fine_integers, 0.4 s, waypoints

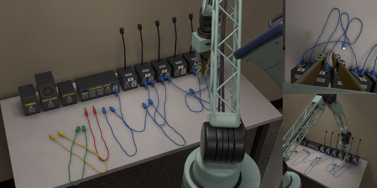R -268 -650 83, -1 -1 -100, 100 3 -1, 20. Base. Camera 625 729 1317, -28 -70 -65, -93 37 0
-26831,-64966,8284,21865,22556,-260,2046,0,0,0

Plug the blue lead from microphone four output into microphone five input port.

-19456,-62053,8117,21761,22654,22,2045,1,-2,5
